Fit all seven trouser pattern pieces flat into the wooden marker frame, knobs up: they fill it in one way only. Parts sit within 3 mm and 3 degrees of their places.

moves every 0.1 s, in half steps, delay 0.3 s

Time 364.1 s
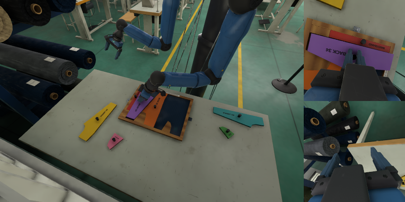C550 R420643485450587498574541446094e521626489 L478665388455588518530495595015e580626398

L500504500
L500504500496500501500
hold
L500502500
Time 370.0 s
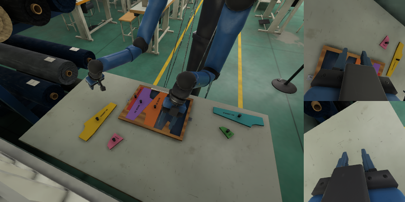C550 R403658410460586531562500579042e477609453 L515644331468587462405472517042e580626412

B503447576
B503446577
B503446577
R500500500 B503447576
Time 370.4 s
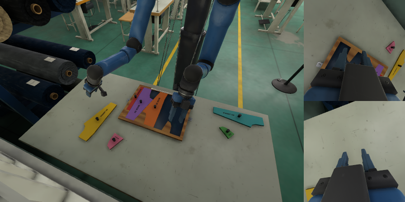C550 R403658393455586522543500590042e465609450 L529644340477587456404472496042e575626433

B503449573
B502453567
B502458561
B501463554
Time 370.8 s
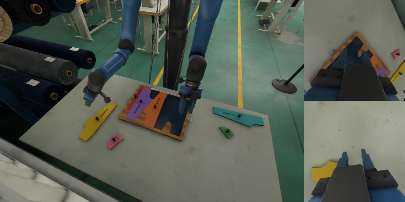C550 R407658374451586510521500598042e455609445 L542644352488587451408472474042e566626453

B501468545
B500475535
B500482526
B500490515
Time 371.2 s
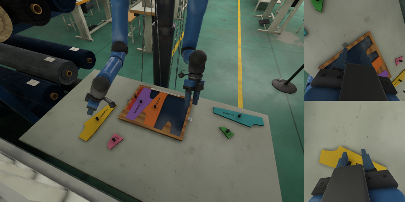C550 R413658361450586501503500600042e448609439 L550644363497587450414472458042e556626466

hold
hold
hold
hold
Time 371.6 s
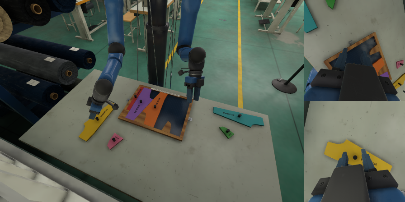C550 R416658356450587498497500600042e446609437 L552643368500586450417472452042e552626470

hold
R498510500
R498522498
R500532498
